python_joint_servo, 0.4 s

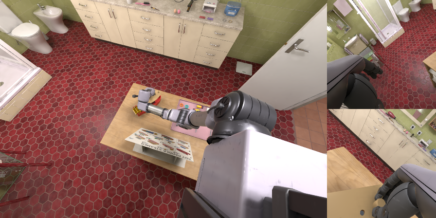R joints 12 12 64 -25 -70 84, 474 -480 134, 0 1 -100, 20 -98 0, 12, tips 15 31 124, 21 58 126, 5 59 125, -12 43 55, -28 40 51. L joints 55 95 140 -73 98 -129, 242 294 698, 0 0 -100, -100 0 0, 96, tips 15 12 123, 26 -105 124, 5 -106 125, -16 -106 122, -40 -102 103. Torso joints 789. Base. Head -69 65. Camera 181 -56 980, 15 -39 -91, -94 -35 0
right.servo_j([0.217, 0.216, 1.121, -0.440, -1.216, 1.473])
right.gripper.move(0.012)
right.move_thumb(0.015, 0.031, 0.124)
right.move_index(0.021, 0.058, 0.126)
right.move_middle(0.005, 0.059, 0.125)
right.move_ring(-0.012, 0.043, 0.055)
right.move_little(-0.028, 0.040, 0.051)
left.servo_j([0.959, 1.649, 2.450, -1.280, 1.710, -2.255])
left.gripper.move(0.096)
left.move_thumb(0.015, 0.012, 0.123)
left.move_index(0.026, -0.105, 0.124)
left.move_middle(0.005, -0.106, 0.125)
left.move_ring(-0.016, -0.106, 0.122)
left.move_little(-0.040, -0.102, 0.103)
torso.move(0.789)
base.move(0.000, 0.000, 0.000)
head.move(-1.209, 1.140)

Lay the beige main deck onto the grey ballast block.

right.servo_j([0.223, 0.212, 1.096, -0.449, -1.195, 1.488])
right.gripper.move(0.000)
right.move_thumb(0.020, 0.059, 0.113)
right.move_index(0.020, 0.041, 0.119)
right.move_middle(0.005, 0.046, 0.119)
right.move_ring(-0.012, 0.043, 0.056)
right.move_little(-0.027, 0.040, 0.051)
head.move(-1.207, 1.140)
